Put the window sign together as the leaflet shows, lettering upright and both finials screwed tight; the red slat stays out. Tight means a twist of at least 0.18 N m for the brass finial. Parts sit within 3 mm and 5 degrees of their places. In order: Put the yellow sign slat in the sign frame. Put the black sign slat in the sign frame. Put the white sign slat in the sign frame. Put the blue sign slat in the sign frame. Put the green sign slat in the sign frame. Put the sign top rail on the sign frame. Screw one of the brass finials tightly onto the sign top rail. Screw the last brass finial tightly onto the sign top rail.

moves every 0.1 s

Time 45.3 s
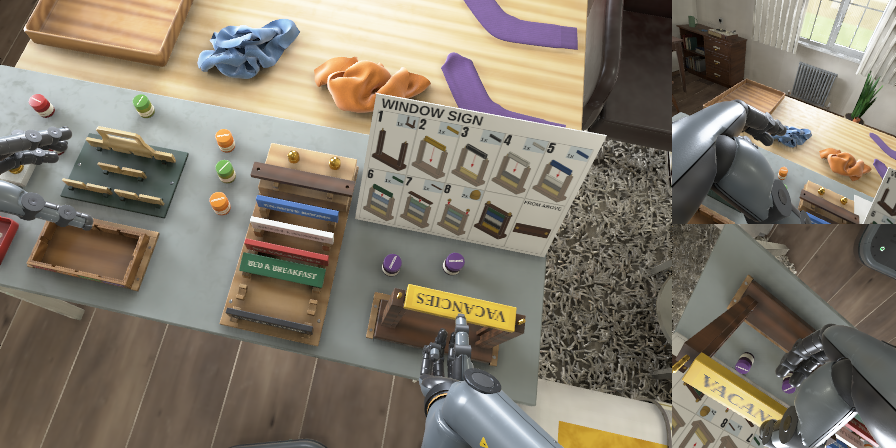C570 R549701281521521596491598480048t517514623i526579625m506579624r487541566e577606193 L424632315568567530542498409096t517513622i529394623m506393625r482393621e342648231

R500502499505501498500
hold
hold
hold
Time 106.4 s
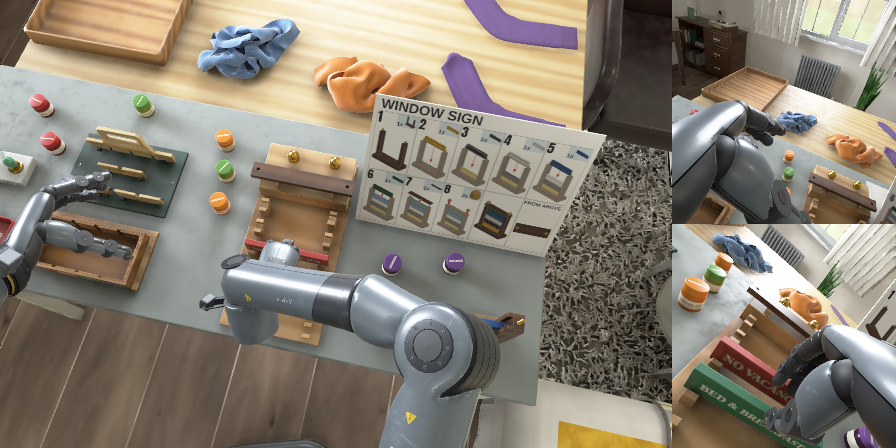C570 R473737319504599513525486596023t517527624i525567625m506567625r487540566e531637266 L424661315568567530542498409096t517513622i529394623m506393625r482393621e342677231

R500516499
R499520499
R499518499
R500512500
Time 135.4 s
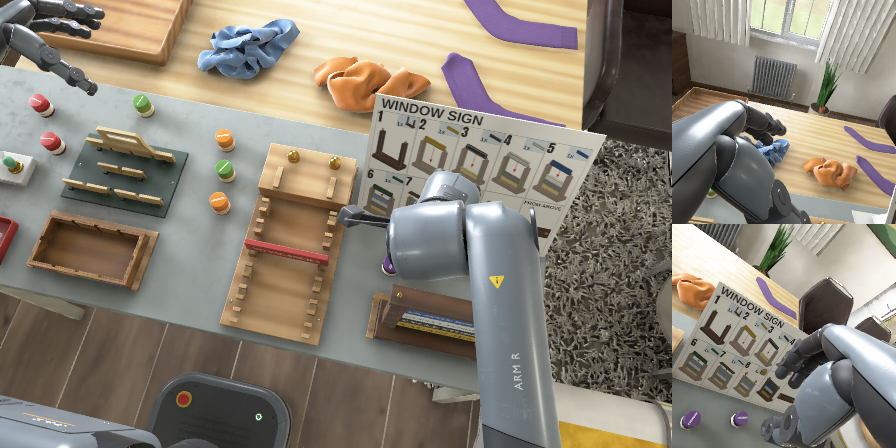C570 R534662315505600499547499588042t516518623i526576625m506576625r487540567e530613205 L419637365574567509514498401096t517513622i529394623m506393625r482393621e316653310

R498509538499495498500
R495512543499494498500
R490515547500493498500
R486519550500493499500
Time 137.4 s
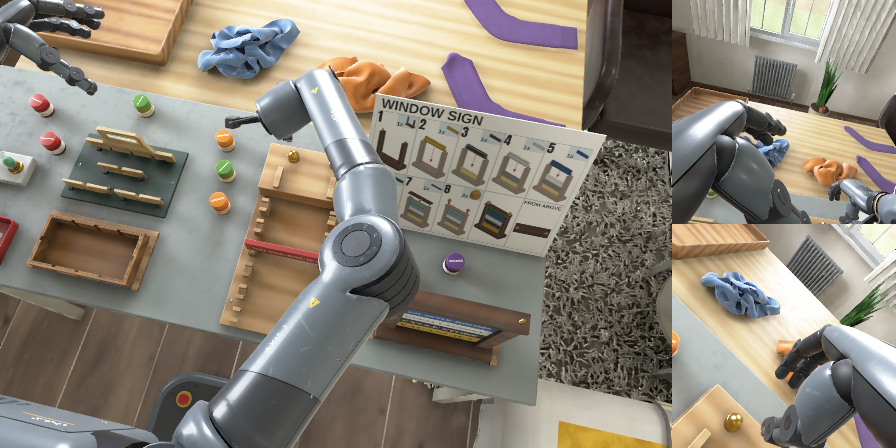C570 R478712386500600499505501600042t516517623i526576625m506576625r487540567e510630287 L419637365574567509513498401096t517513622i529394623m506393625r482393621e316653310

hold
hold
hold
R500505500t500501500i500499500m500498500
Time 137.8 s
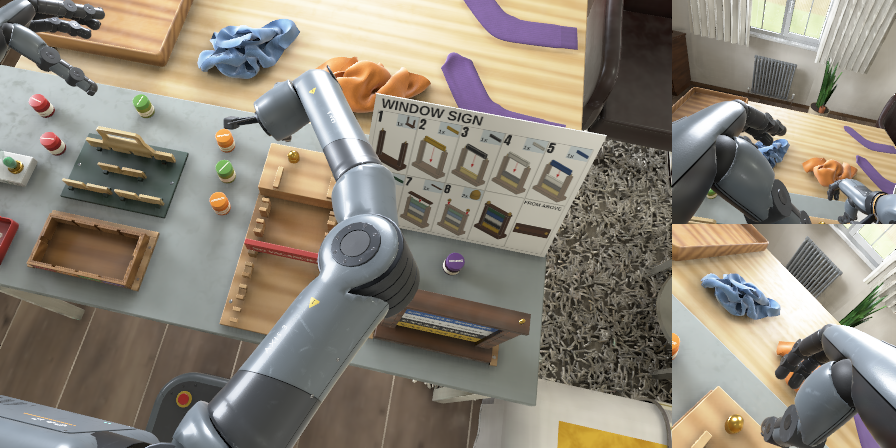C570 R478712386500600500505500600042t516517623i526576625m506576625r487540567e510630287 L419637365574567509513498401096t517513622i529394623m506393625r482393621e316653310

R500512499t500503500m500499500
R500523499500499500500t501509499i500496500m500496499r500500498
R500532499t500502500i500499500m500499500r500499500
R501539498t501507499i500496499m500495499r500500499
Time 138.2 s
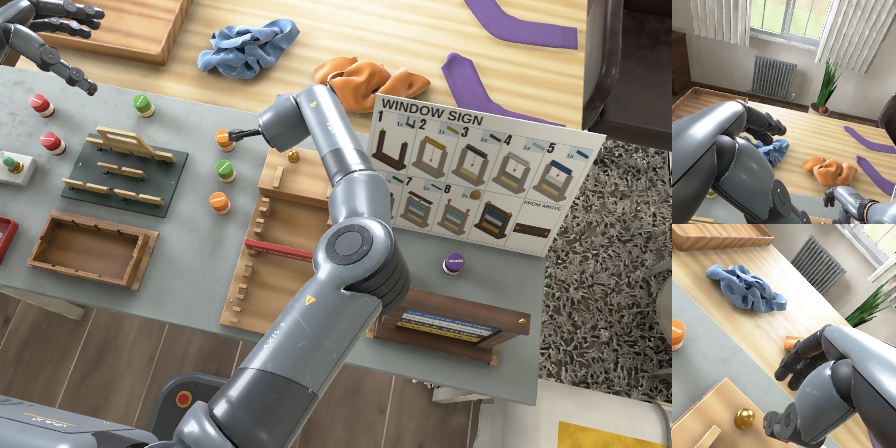C570 R477723386500600500504500600034t517523623i526574625m506574624r487540566e509635288 L419637365574567509513498401096t517513622i529394623m506393625r482393621e316653310

R500540498t500497500i500500501m500500501r500500501
R500536499i500500501
R500530500t500496501i500501501
R500524500m500501500
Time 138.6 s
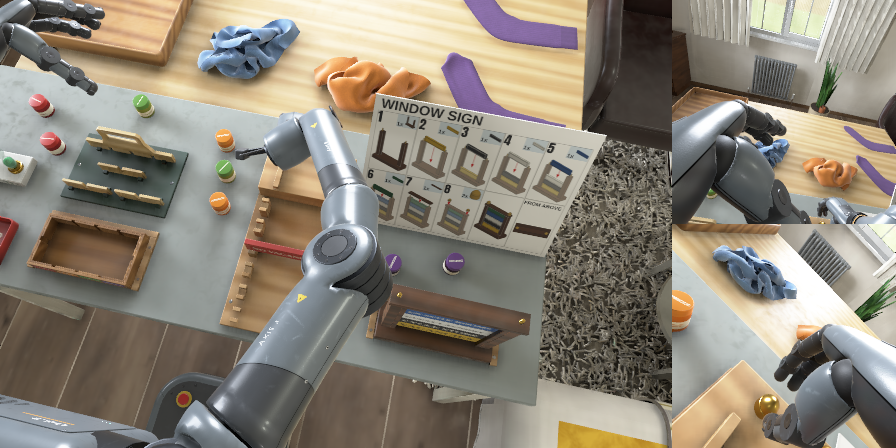C570 R478737385500600500504500600036t517521623i526573625m506573625r487540566e505644290 L419637365574567509513498401096t517513622i529394623m506393625r482393621e316653310

R500519499
R500514500
R501509500
R500504500
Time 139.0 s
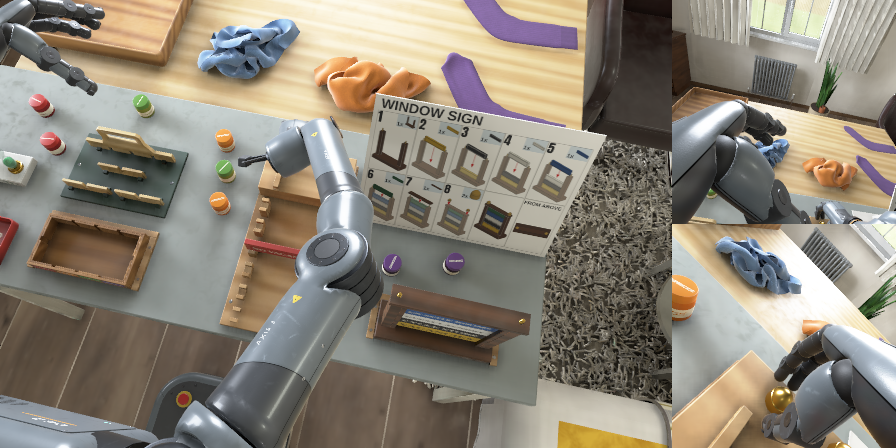C570 R478744385500600500504500600037t517520624i526573625m506574625r487540567e503649290 L419637365574567509513498401096t517513622i529394623m506393625r482393621e316653310

hold
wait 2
Rt500506500i499492500m500494500
Rt500512500i499487500m500488500
Rt500512500i499487499m500488500
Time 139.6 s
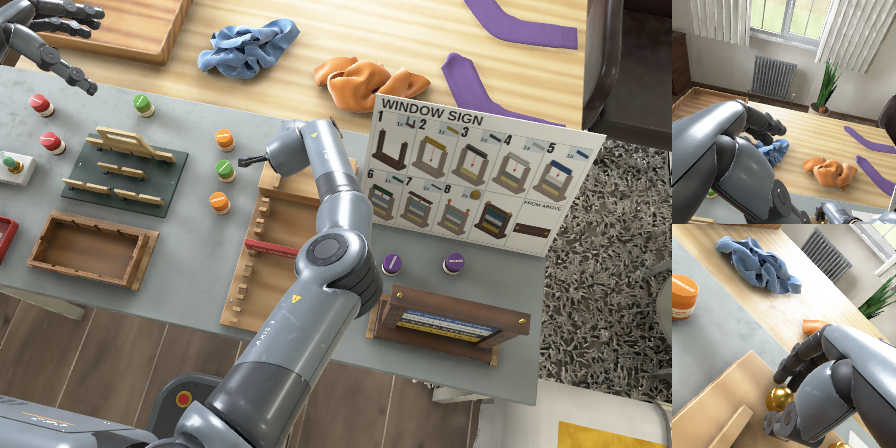C570 R478744385500600500504500600031t517523624i526570625m506571625r487540567e502649290 L419637365574567509513498401096t517513622i529394623m506393625r482393621e316653310

Rt500510500m500494500
Rt500501499i500496499m500499499
Rt501507497i499494498m500497498r500500499
Rt501513495i499491497m500494497r500500497
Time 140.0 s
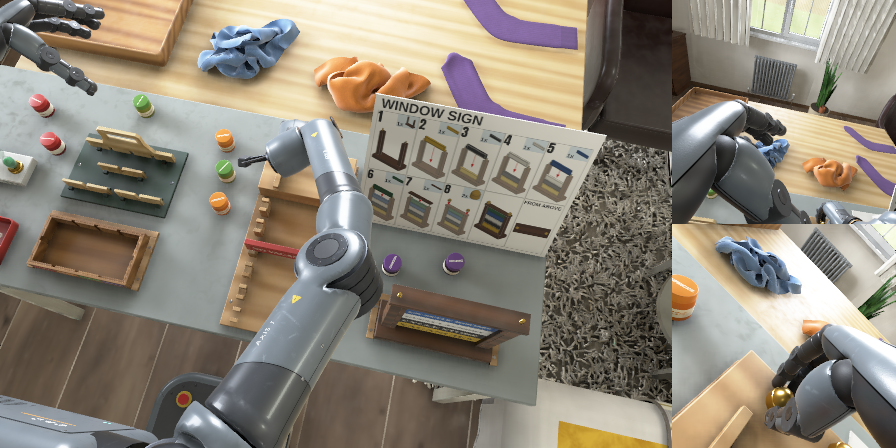C570 R478744385500600500504500600020t517527624i525563625m506564625r487540566e502649290 L419637365574567509513498401096t517513622i529394623m506393625r482393621e316653310

Rt502518495i499490497m500493497
R500496500r500500497
R500490499t503516496r500500497
R500478498i499490497r500500497
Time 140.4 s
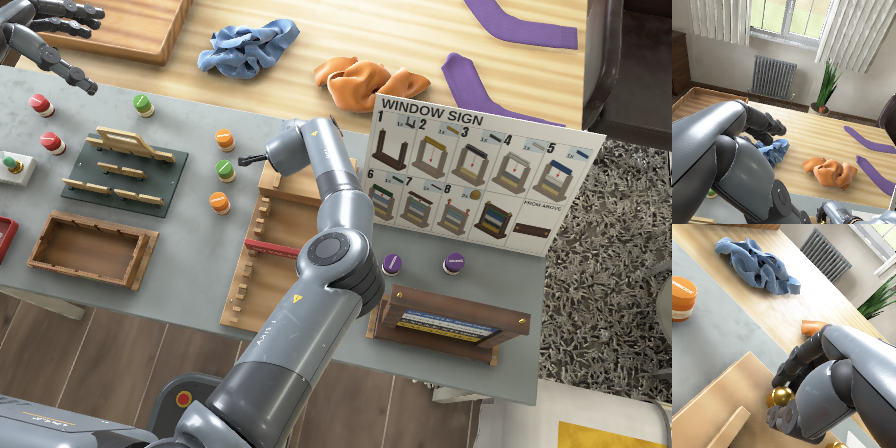C570 R478742385500600500504500600018t516529623i525563625m506563624r487540563e503648290 L419637365574567509513498401096t517513622i529394623m506393625r482393621e316653310

R501465494r500500497
R504455488
R506452478r500501497
R508453469e528458476
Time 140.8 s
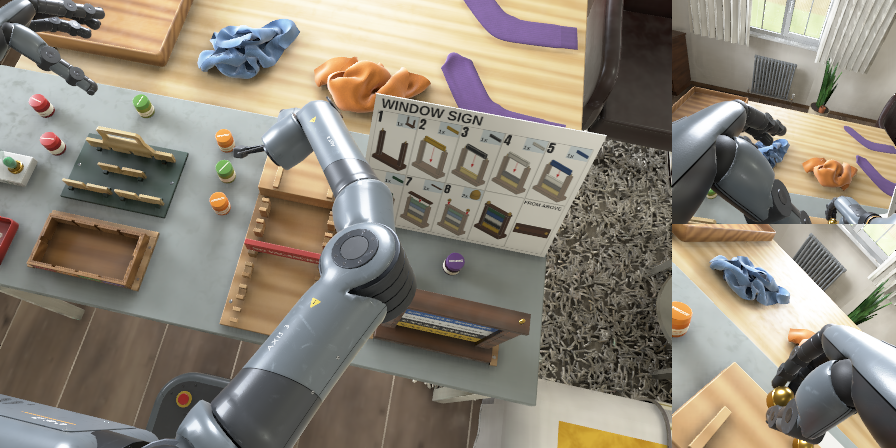C570 R479725380500600501504499600018t516529623i525563625m506563624r487540559e512634286 L419637365574567508513498401096t517513622i529394623m506393625r482393621e316653310

R510456463e528460470
R510459461499501500500r500501498
R510460461499504501500
R510460461499508501500
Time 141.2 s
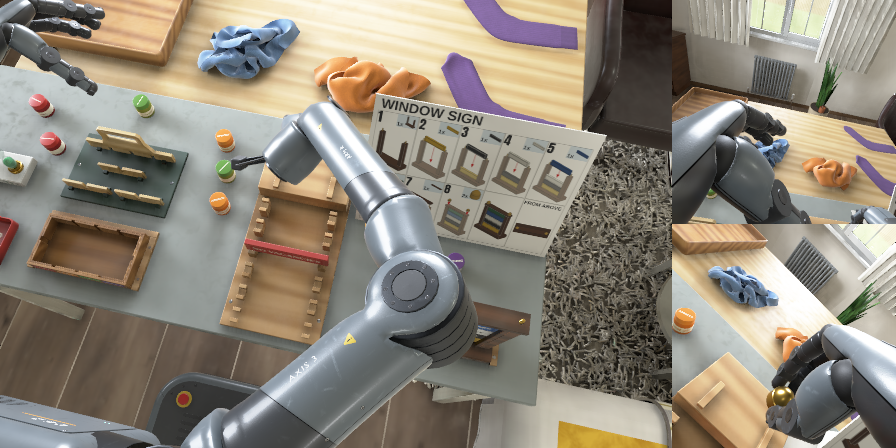C570 R483707364500600501506499600018t516529623i525563625m506563624r487542557e523619272 L419637365574567508513498401096t517513622i529394623m506393625r482393621e316653310

R511460461499512500500
R512461460499514500500
R514463459499514500500
R519469457499514500500
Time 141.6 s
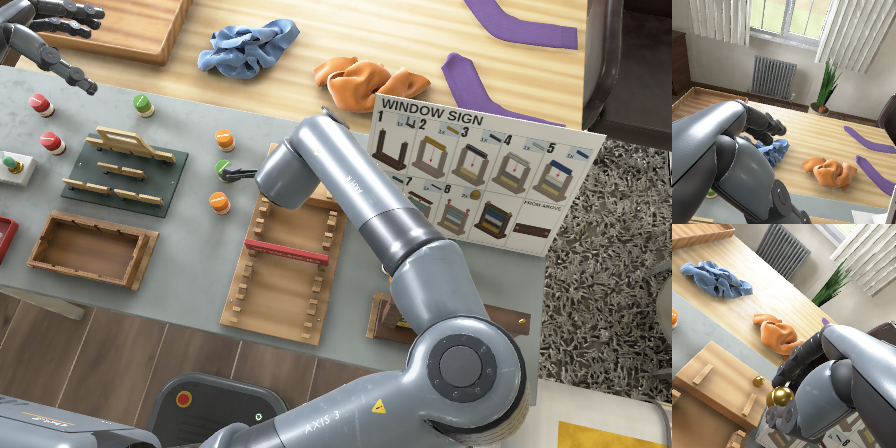C570 R489691347500600501525499597018t516529623i525563625m506563624r487542556e530610254 L419637365574567508513498401096t517513622i529394623m506393625r482393621e316653310

R524476455498514500500
R529483455498514500500
R533491455499514500500
R535496456499514500500
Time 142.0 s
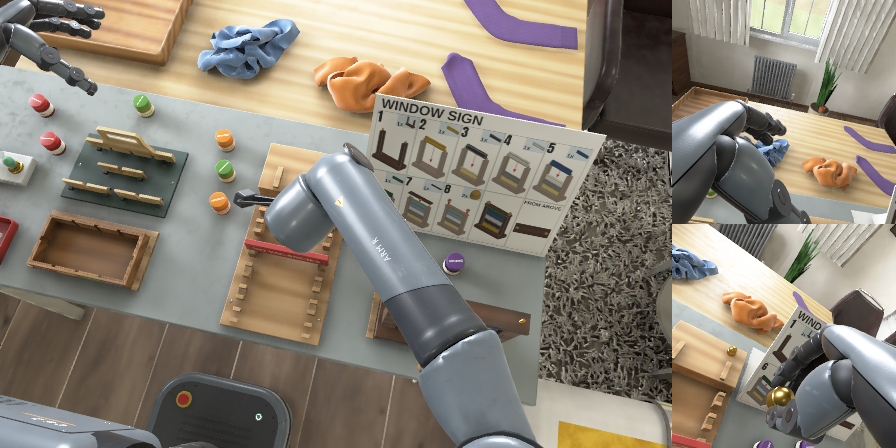C570 R501683328500600501545499590018t516529623i525563625m506563624r487542556e533608232 L419637365574567508513498401096t517513622i529394623m506393625r482393621e316653310

R536499456499514500500
R537500456499514500500
R537500456499514500500
R535500458499513500500e485511449
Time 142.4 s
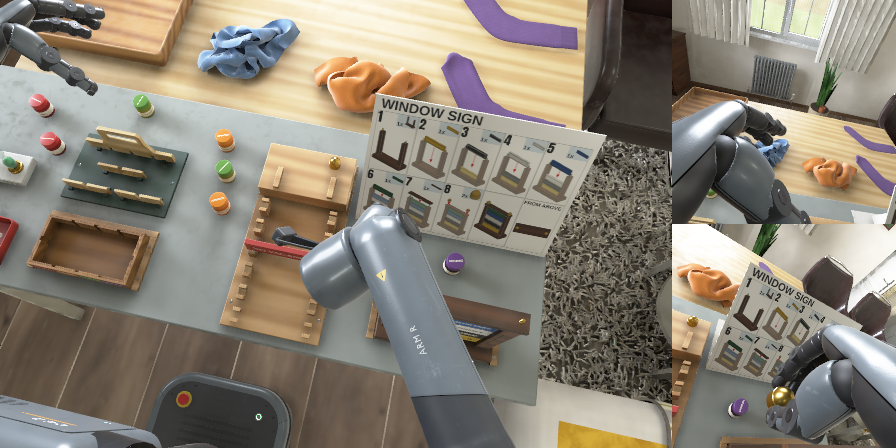C570 R516683309499600501562500579018t516529623i525563625m506563624r487542556e531611208 L419637365574567508513498401096t517513622i529394623m506393625r482393621e316653310

R533500461499510500500e482513452
R525503470499506499500
R514508483
R506509493500501500500
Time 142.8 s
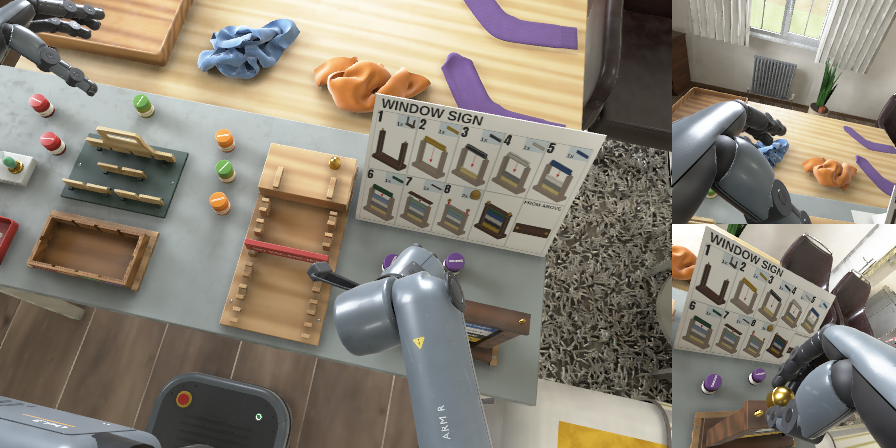C570 R527685296500600500569500572018t516529623i525563625m506563624r487542556e524615193 L419637365574567509513498401096t517513622i529394623m506393625r482393621e316653310

R502505499
hold
hold
hold
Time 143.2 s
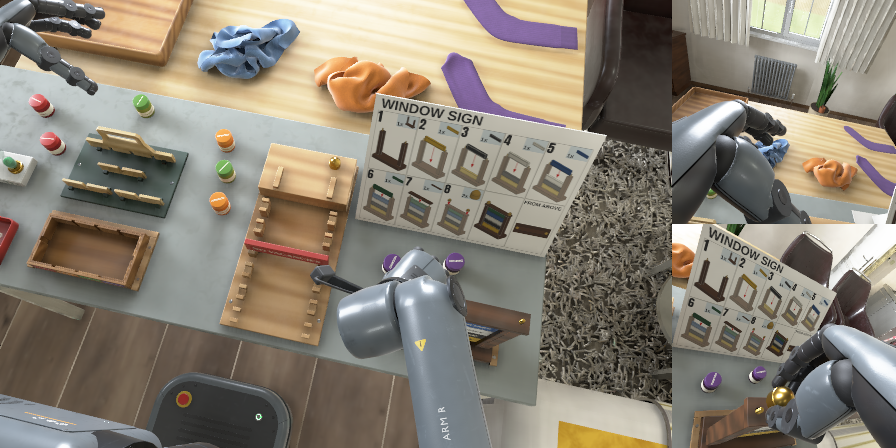C570 R527686296500600501570500572018t516529623i525563625m506563624r487542556e524615193 L419637365574567509513498401096t517513622i529394623m506393625r482393621e316653310

hold
R498506500
R496513500
R497514500
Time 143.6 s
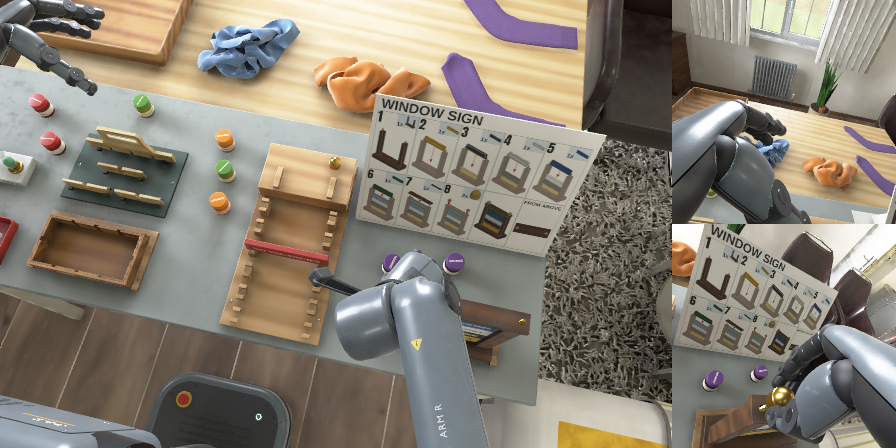C570 R526689296500600501570500572018t516529623i525563625m506563624r487542556e525614194 L419637365574567509513498401096t517513622i529394623m506393625r482393621e316653310

R499511500
R500508500
R501505500
R502504500
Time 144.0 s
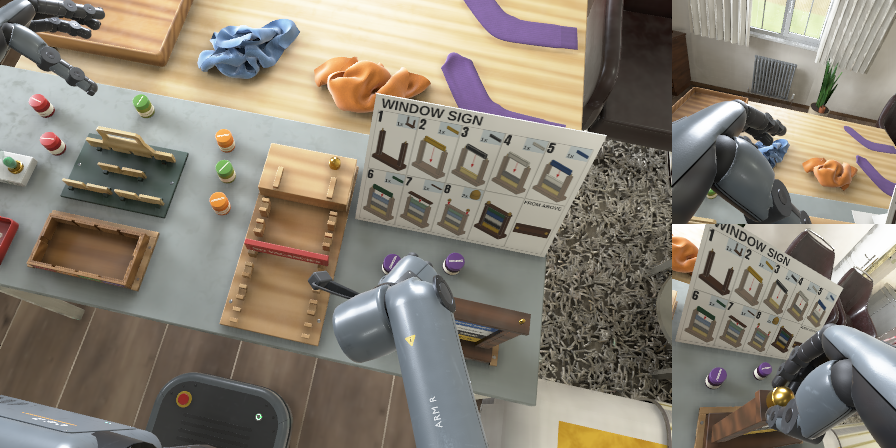C570 R526693296500600501570500572018t516529623i525563625m506563624r487542556e526614196 L419637365574567509513498401096t517513622i529394623m506393625r482393621e316653310

R502504500
R501503500
R499502500
R499501499t504516496m500494498r500501500
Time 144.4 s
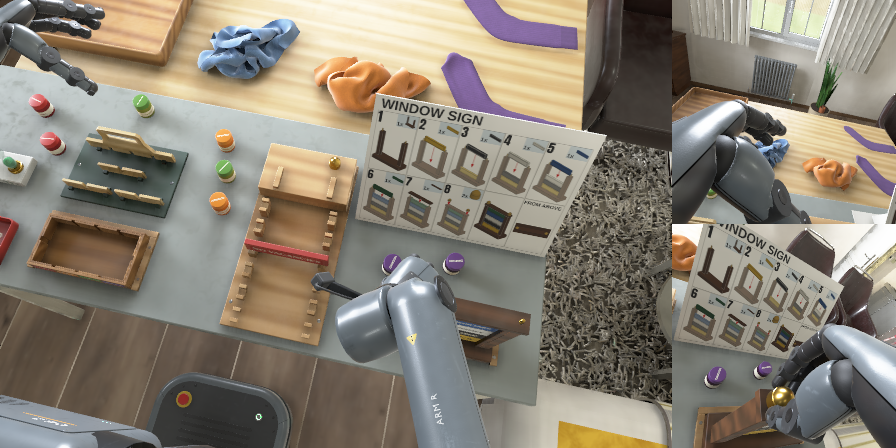C570 R527694296500600500570500571018t516529623i525563625m506563624r487542556e526614196 L419637365574567509513498401096t517513622i529394623m506393625r482393621e316653310

hold
R500500500
hold
hold
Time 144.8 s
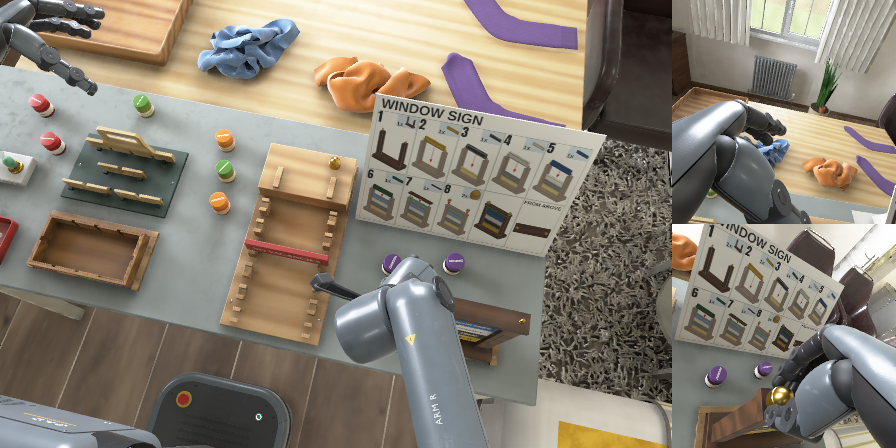C570 R527695296500600500570500572017t518529624i525563625m506563624r486543556e526614196 L419637365574567509513498401096t517513622i529394623m506393625r482393621e316653310

R500501500500501500500
R500503500500504500500
R500504500500510500500
R499503500500517500500
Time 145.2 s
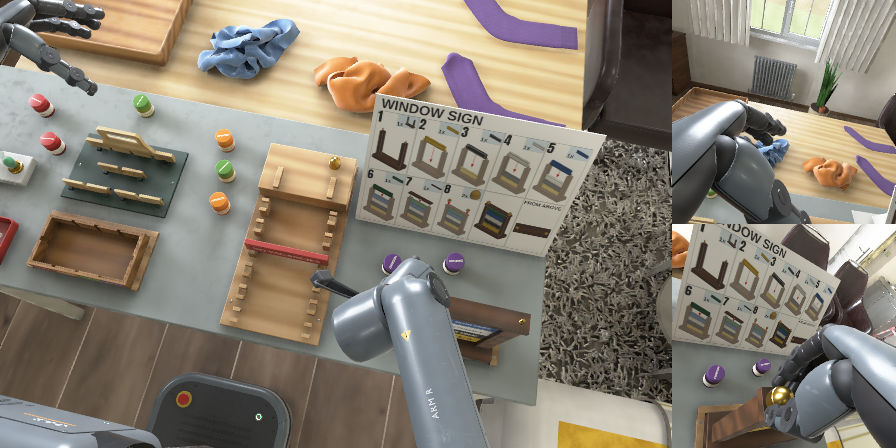C570 R527696296500600501575500566017t518529624i525563625m506563624r486543556e527613199 L419637365574567509513498401096t517513622i529394623m506393625r482393621e316653310

R499502500499527500500
R500502501499537500500
R500502501500545500500
R501501501500549500500
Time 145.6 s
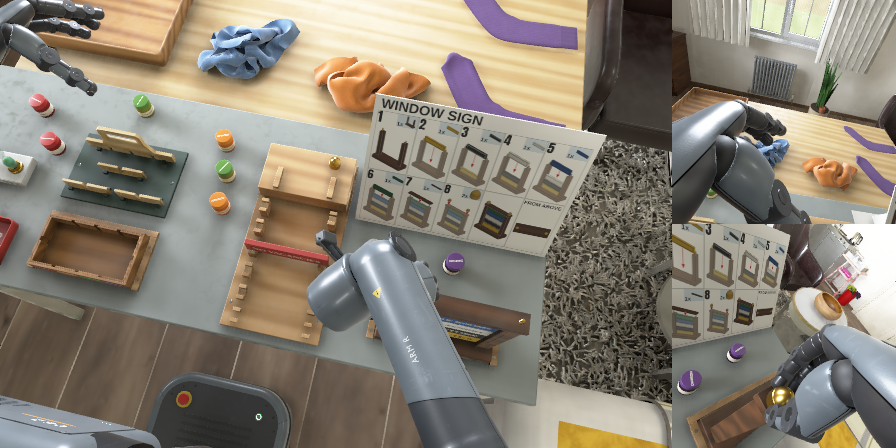C570 R527696296499600501598500521017t517529624i525563625m506563624r486543556e532612214 L419637365574567509514498401096t517513622i529394623m506393625r482393621e316653310

R501502500499551500500t502515495i499489496
R501502500499552500500
R501502500499552500500
R501501500500551501500
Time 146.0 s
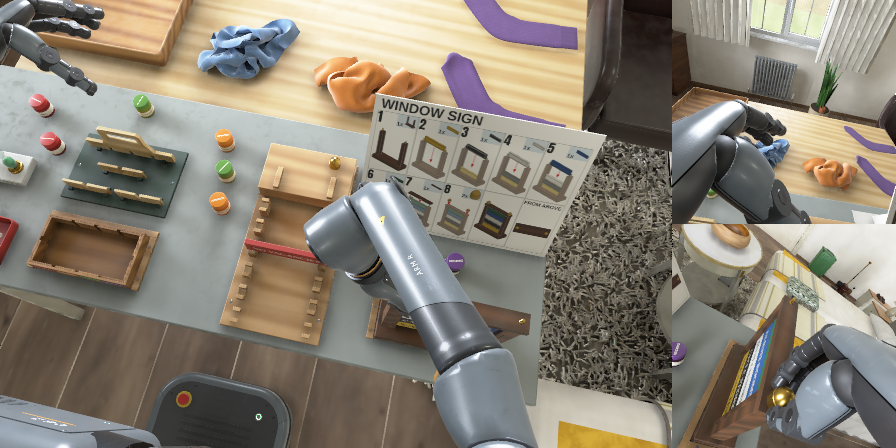C570 R527696296500600501590501457017t516529623i525562625m506563624r486543556e534612234 L418637365574567509514498401096t517513622i529394623m506393625r482393621e316653310

R501501499500551501500
R501502499500552501500
R500502499500552500500
R500501499500551500500
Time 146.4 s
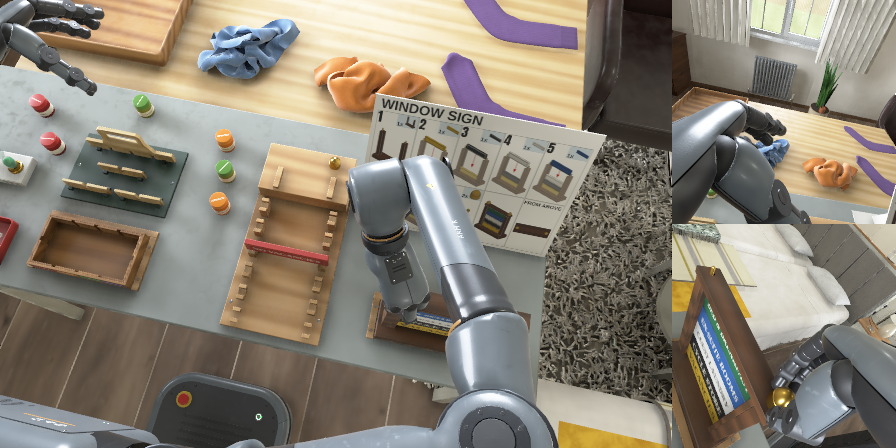C570 R527696296500600501527501404017t516528623i525562625m506563624r486543556e534615242 L418637365574567509514498401096t517513622i529394623m506393625r482393621e316653310

R500501499500551501500
R501501499500552501500
R500501499501552501500
R500501498501552501500
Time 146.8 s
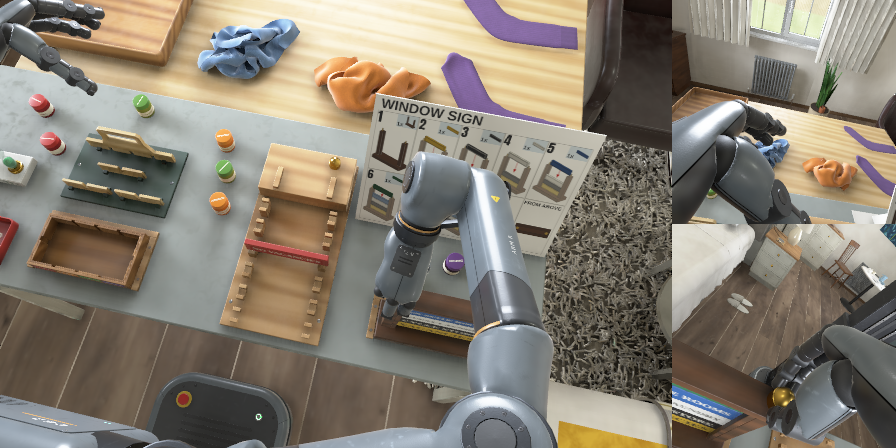C570 R527696296500600501453501411017t516528623i525562625m506563624r486543556e535618240 L419637365574567509513498401096t517513622i529394623m506393625r482393621e316653310

R500501498501552501500
R500501499500551500500
R500501499500551500500
R500501499501552501500t504517496i499491498
